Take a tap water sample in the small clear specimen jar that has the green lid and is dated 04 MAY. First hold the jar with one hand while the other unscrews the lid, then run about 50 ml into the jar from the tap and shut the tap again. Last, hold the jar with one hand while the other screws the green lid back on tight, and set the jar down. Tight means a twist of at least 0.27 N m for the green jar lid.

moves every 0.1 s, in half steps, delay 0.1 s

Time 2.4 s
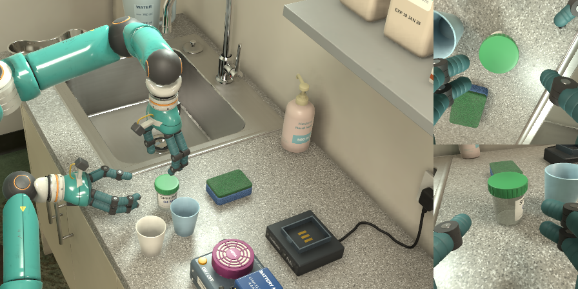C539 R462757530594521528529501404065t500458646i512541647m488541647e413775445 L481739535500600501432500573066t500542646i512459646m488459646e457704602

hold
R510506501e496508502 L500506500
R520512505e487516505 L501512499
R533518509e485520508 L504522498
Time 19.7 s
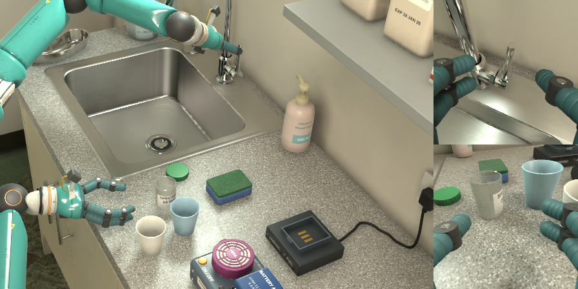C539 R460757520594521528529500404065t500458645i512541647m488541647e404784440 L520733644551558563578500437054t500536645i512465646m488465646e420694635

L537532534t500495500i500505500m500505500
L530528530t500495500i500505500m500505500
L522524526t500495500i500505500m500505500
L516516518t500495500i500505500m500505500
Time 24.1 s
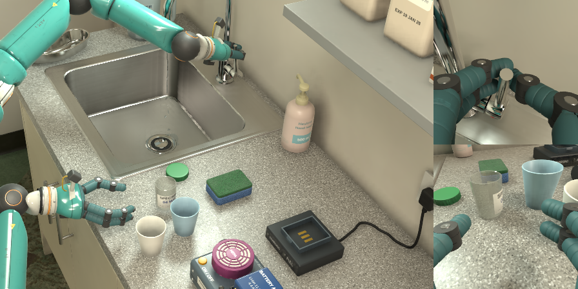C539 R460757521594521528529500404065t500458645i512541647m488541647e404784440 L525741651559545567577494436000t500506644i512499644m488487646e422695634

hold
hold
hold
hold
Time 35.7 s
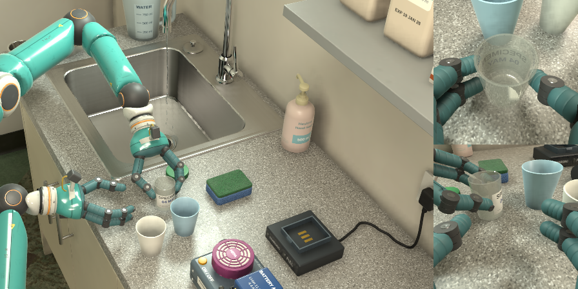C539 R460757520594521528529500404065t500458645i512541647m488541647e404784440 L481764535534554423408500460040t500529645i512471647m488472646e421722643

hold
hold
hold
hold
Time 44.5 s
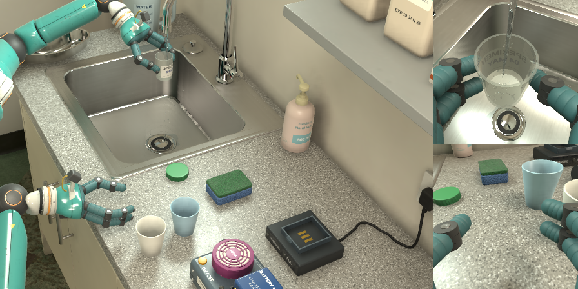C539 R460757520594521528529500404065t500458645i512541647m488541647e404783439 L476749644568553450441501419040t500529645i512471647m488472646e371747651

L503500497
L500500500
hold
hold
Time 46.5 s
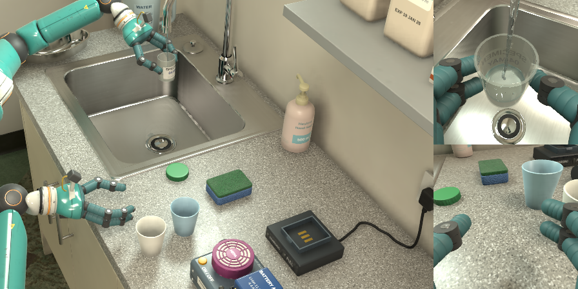C539 R460757520594521528529500404065t500458645i512541647m488541647e404783439 L476749644568553450441501419040t500529645i512471647m488472646e371747651

hold
hold
hold
hold
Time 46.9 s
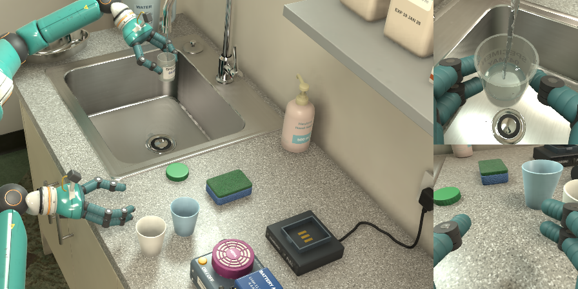C539 R460757520594521528529500404065t500458645i512541647m488541647e404783439 L476749644568553450441501419040t500529645i512471647m488472646e371747651

hold
hold
hold
hold
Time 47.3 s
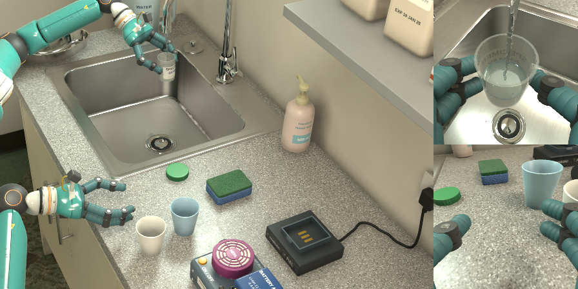C539 R460757520594521528529500404065t500458645i512541647m488541647e404783439 L476749644568553450441501419040t500529645i512471647m488472646e371747651

hold
hold
hold
hold
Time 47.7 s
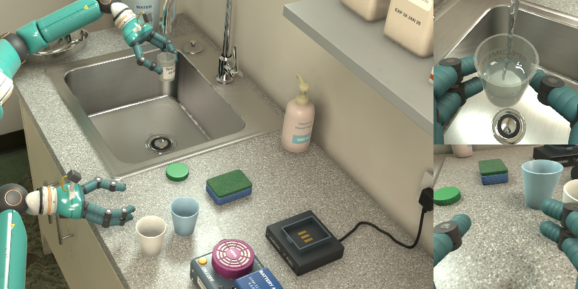C539 R460757520594521528529500404065t500458645i512541647m488541647e404783439 L476749644568553450441501419040t500529645i512471647m488472646e371747651

hold
L490500507
L479500514
L466500526
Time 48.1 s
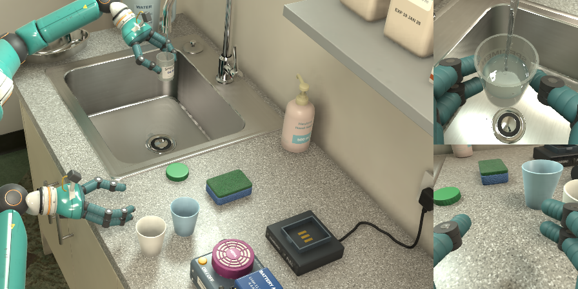C539 R460757520594521528529500404065t500458645i512541647m488541647e404783439 L474749646568553450441501419040t500529645i512471647m488472646e370747651

L457500532
L462500527
L474498519
L488500510
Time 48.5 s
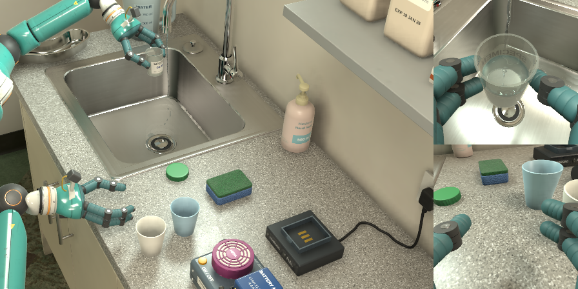C539 R460757520594521528529500404065t500458645i512541647m488541647e404783439 L466749651568553450441501419040t500529645i512471647m488472646e365748650

hold
hold
hold
hold
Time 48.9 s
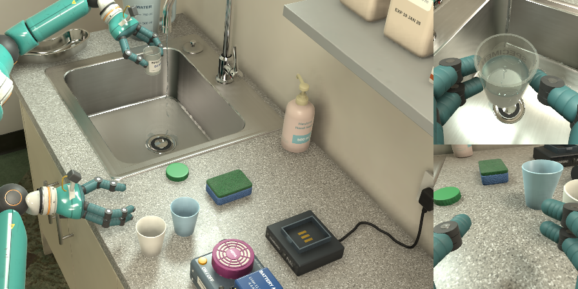C539 R460757520594521528529500404065t500458645i512541647m488541647e404783439 L466749652568553450441501419040t500529645i512471647m488472646e365748650

hold
hold
hold
hold
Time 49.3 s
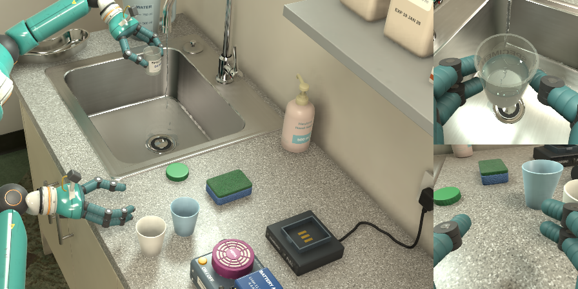C539 R460757520594521528529500404065t500458645i512541647m488541647e404783439 L466749652568553450441501419040t500529645i512471647m488472646e365748650

hold
hold
hold
hold
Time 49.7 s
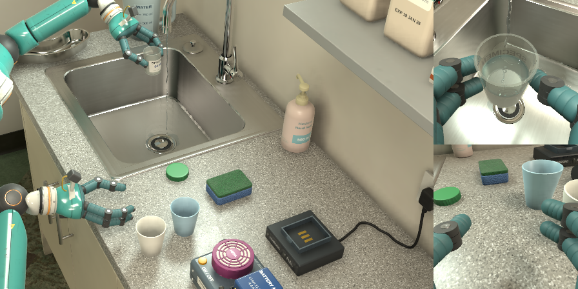C539 R460757520594521528529500404065t500458645i512541647m488541647e404783439 L466749652568553450441501419040t500529645i512471647m488472646e365748650

hold
hold
hold
hold
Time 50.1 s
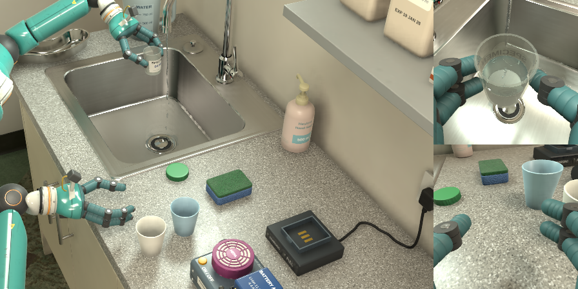C539 R460757520594521528529500404065t500458645i512541647m488541647e404783439 L466749652568553450441501419040t500529645i512471647m488472646e365748650

hold
hold
hold
hold
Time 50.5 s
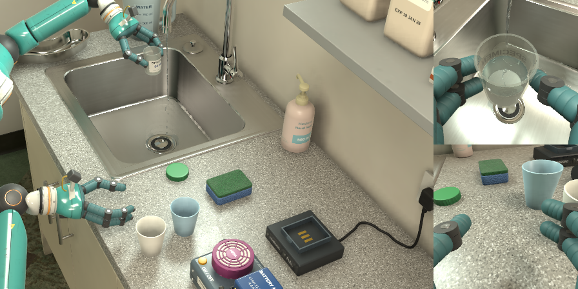C539 R460757520594521528529500404065t500458645i512541647m488541647e404783439 L466749652568553450441501419040t500529645i512471647m488472646e365748650

L502500486500502500500
L503502467500504500500e494498500
L507504442500508500500
L511506423500510500500
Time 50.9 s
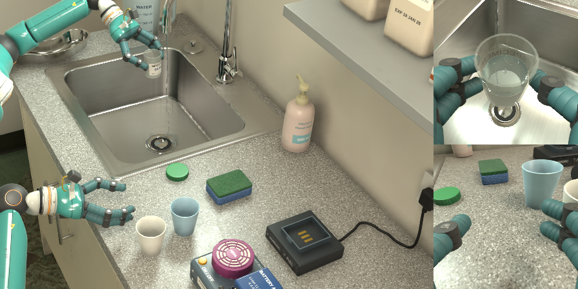C539 R460758520594521528529500404065t500458645i512541647m488541647e404784439 L467750645567554448438501421040t500529645i512471647m488472646e364748650

L513506409499512499500
L514506402499514499500
L514506399500514500500
L514508399500514500500
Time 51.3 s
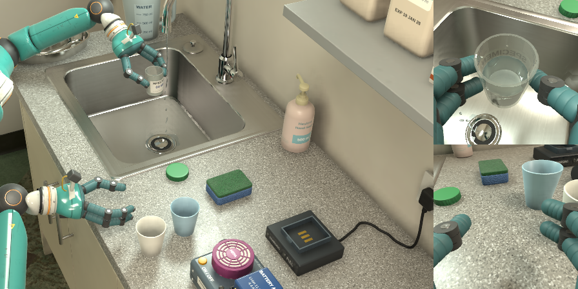C539 R460757520594521528529500404065t500458645i512541647m488541647e404784440 L470751624562553442431501428040t500529645i512471647m488472646e366750649

L513508400500512500500
L513506400500512500500
L514506399500514500500e531488507
L514506399499514501500
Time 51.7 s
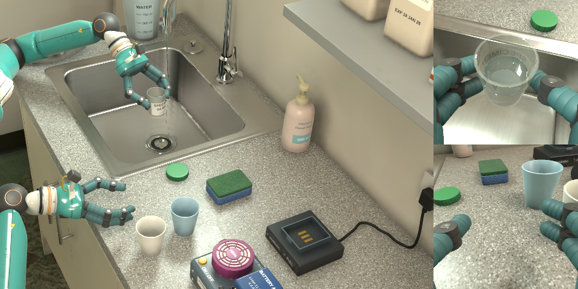C539 R460757520594521528529500404065t500458645i512541647m488541647e404784440 L473753602556553436424501434040t500529645i512471647m488472646e372750650

L514508402499514501500
L514508402500514500500
L514506402499512499500
L514506402499512499500
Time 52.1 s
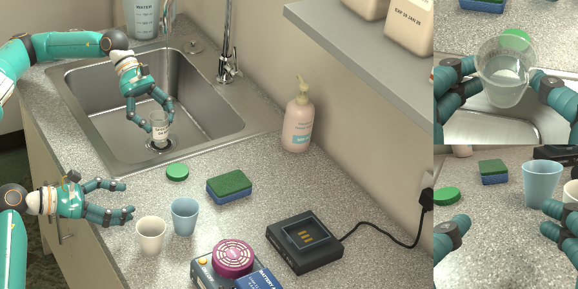C539 R460757520594521528529500404065t500458645i512541647m488541647e404784440 L475755580549553431418500442040t500529645i512471647m488472646e383746651

L513506400500514500500e571460500
L514506399500514500500
L514506399500512500500
L513506400500512500500
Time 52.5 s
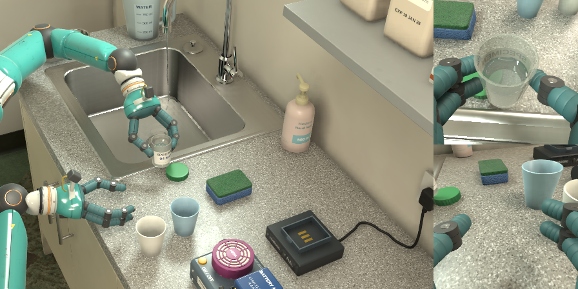C539 R460757520594521528529500404065t500458645i512541647m488541647e404784440 L478756558541553426413500451040t500529645i512471647m488472646e400736651

L513506412500512500500
L511506423499510499500
L510508433499508499500
L509514449500506500500
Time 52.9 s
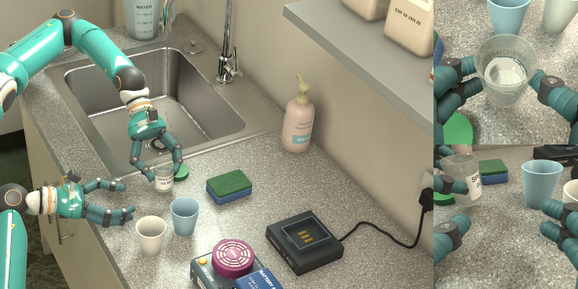C539 R460757520594521528529500404065t500458645i512541647m488541647e404784440 L480759539535553423409500458040t500529645i512471647m488472646e415722645

L508520464500504500500
L503524481
L501524496
L500516500
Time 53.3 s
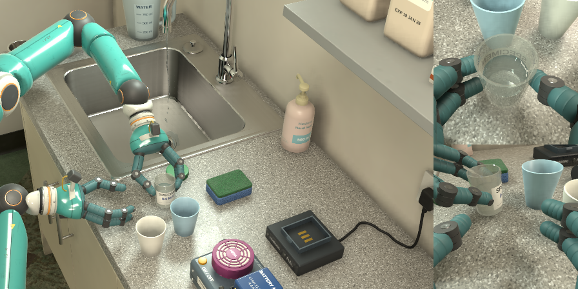C539 R460757521594521528529500404065t500458645i512541647m488541647e404784440 L481763535534553423409500459040t500529645i512471647m488472646e420724643

R500500500 L500510500
hold
hold
hold
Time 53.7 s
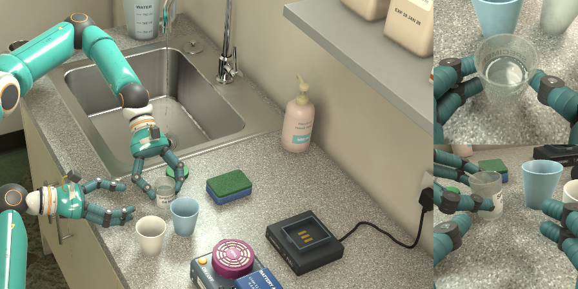C539 R460757520594521528529500404065t500458645i512541647m488541647e404784440 L481764535534553423409500459040t500529645i512471647m488472646e420725643

hold
hold
Lt500486496i500514496m500512497
L500500503t500494499i500506499m500505499
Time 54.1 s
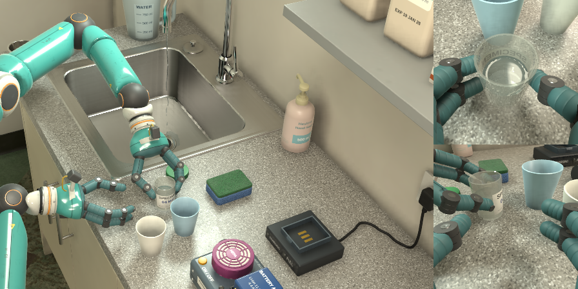C539 R460757520594521528529500404065t500458645i512541647m488541647e404784440 L481764535534553423409500459040t500529645i512471647m488472646e420725643

Lt500501500i500499500m500499500
Lt500501500i500498500m500498500
Lt500502500i500497500m500497500
L499498501t500503500i500496500m500496500
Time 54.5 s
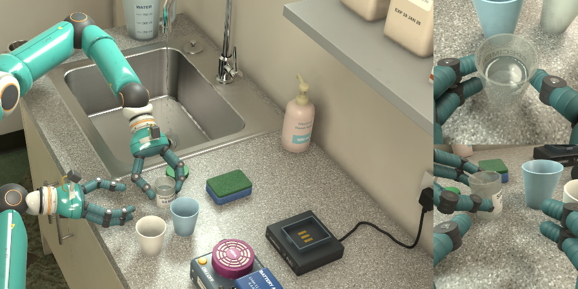C539 R460757521594521528529500404065t500458645i512541647m488541647e404784440 L481764536534553423409500459045t500531645i512469647m488470646e420725643

L496494507t500508500i500492500m500492500
L494490516i500494500
L487480526500502500500
Re500498500 L482474535e458504519
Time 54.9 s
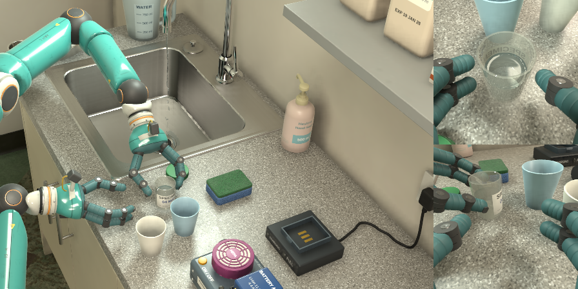C539 R460757521594521529529500404065t500458645i512541647m488541647e404784440 L480762539534553423408500460058t500538645i512463647m488463646e417720645

L483476533e460534520
Re504496498 L490482529
L495490517
L497498506
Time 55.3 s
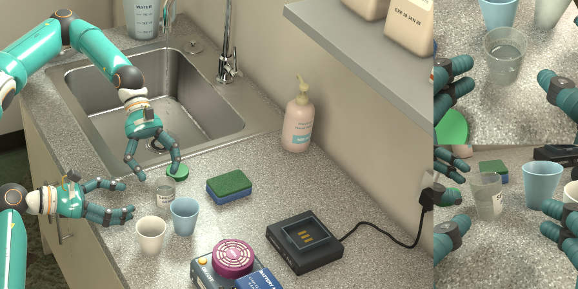C539 R460758520594521528529500404065t500458645i512541647m488541647e404783439 L477758545534554422408500460059t500539645i512463647m488462646e410727648

hold
L500500500
hold
hold
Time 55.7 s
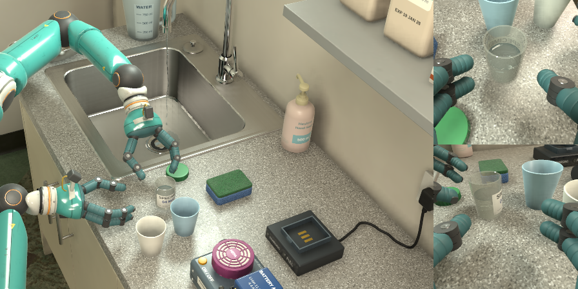C539 R460757521594521528529500404065t500458645i512541647m488541647e405783439 L477758545534553422408500460059t500539645i512463647m488462646e409727648

hold
hold
hold
hold
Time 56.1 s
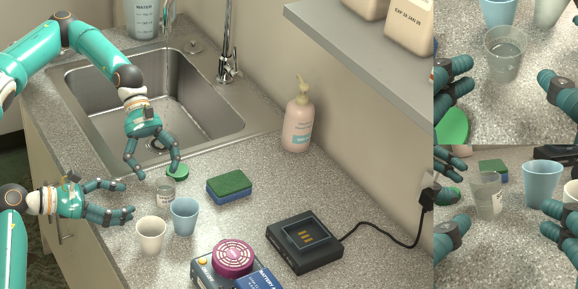C539 R460757521594521528529500404065t500458645i512541647m488541647e405783439 L477758545534553422408500460059t500539645i512463647m488462646e410727648

hold
L496494510500498500500t500495500i500505500m500505500
L495488523500496500500
L497482541499486499500t500495500i500505500m500505500
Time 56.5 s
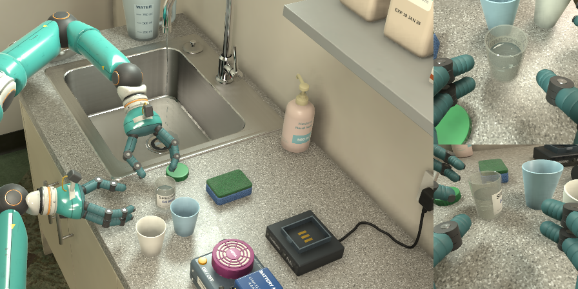C539 R460757521594521529529500404065t500458645i512541647m488541647e405783439 L476756549536553423409500458052t500535645i512466647m488466646e407729649

L504478558499474499500t500495500i500505500m500505500
L514482570499462499500t500495500i500505500m500505500
L523484573499454499500t500495500i500505500m500505500
L529486575497450497500t500495500i500505500m500505500
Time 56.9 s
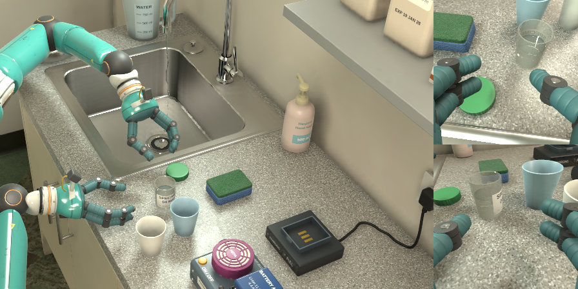C539 R460757521594521529529500404065t500458645i512541647m488541647e405783439 L480752562554552434423500437042t500530646i512471647m488471647e395734652

R501500501 L530486574497448497500t500495500i500506500m500505500
R503500508 L531486572497448497500t500495500i500506500m500505500e476510502
R506500517 L533486574500448497500t500495500i500506500m500505500
R510500528 L530488574500448497500t500495500i500506500m500505500
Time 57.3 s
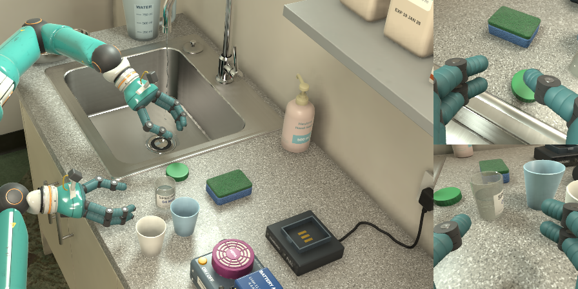C539 R461757522594521528529500404065t500458645i512541647m488541647e405783441 L487749579576550459452501412030t500524646i512478647m488477646e390737653

R511500535 L530488574497448497500t500495500i500506500m500505500
R510498531 L533484574497448497500t500495500i500506500m500505500
R508500521 L533486574497448497500t500495500i500506500m500505500
R505500510 L533486571497448497500t500495500i500506500m500505500
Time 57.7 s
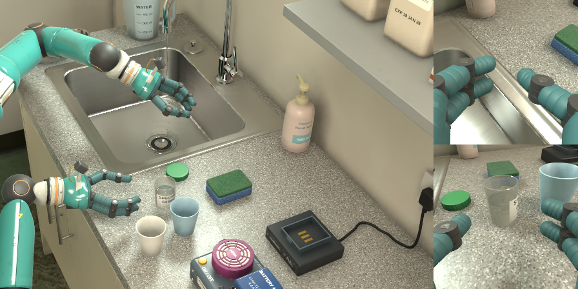C539 R463757528594521528529500404065t500458645i512541647m488541647e406782447 L494746595587548490489499401017t500518645i512484647m488482647e392739652

R502500504e507496501 L533486571497448497500t500495500i500506500m500505500
L534486572499448499500t500495500i500506500m500505500e542466495
L534486575500448497500t500495500i500506500m500505500e545456492
L534486572498448496500t500495500i500506500m500505500
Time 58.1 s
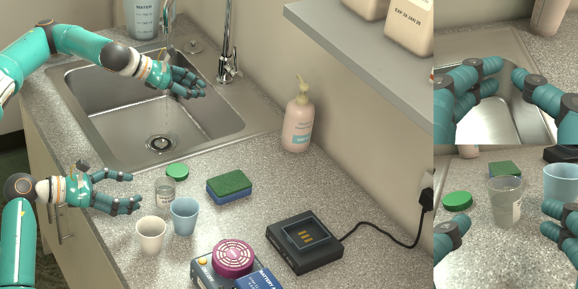C539 R463757529594521528529500404065t500458645i512541647m488541647e407782447 L501743612586546523527498404005t500512646i512491647m488488647e401733651

L534486572497448497500t500495500m500505500
L534484572497448497500t500495500m500505500
L536486571499450499500m500505500
L535490568499454499500t500496498i500504498m500503499
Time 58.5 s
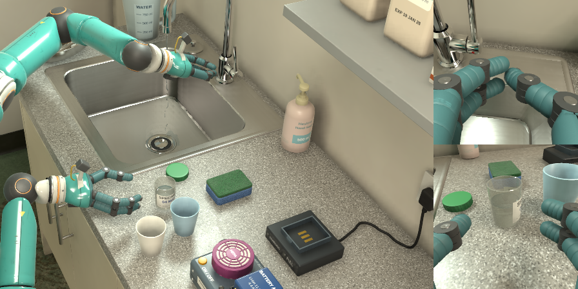C539 R463757529594521528529500404065t500458645i512541647m488541647e407782447 L510740630570545556564496424000t500506646i512495647m488494647e411720647

L534496564499460499500t500491496i500508496m500506497
L532504557500472497500t500488494i500511495m500509496e526384456
L530510547500486497500t500492496i500507497m500506497e519388450
L528516534t500499500i500502500m500501500e519422455
